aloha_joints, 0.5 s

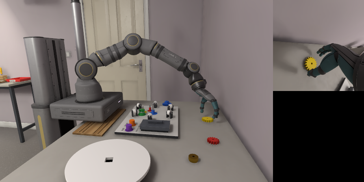R joints -27 59 -25 68 -19 42 80, 637 30 37, 0 0 -100, 62 -79 0, 63, tips 13 1 105, 20 77 106, 5 77 106. Torso joints 582. Base. Camera 514 -754 319, -25 94 -22, 97 25 -5
[-0.465, 1.029, -0.439, 1.185, -0.327, 0.734, 1.399, 0.78, 0.013, 0.001, 0.105, 0.020, 0.077, 0.106, 0.005, 0.077, 0.106, 0.582, 0.000, 0.000, 0.000]

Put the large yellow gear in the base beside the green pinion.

[-0.476, 1.077, -0.449, 1.196, -0.332, 0.678, 1.436, 0.65, 0.013, 0.007, 0.104, 0.020, 0.074, 0.106, 0.005, 0.069, 0.105, 0.582, 0.000, 0.000, 0.000]
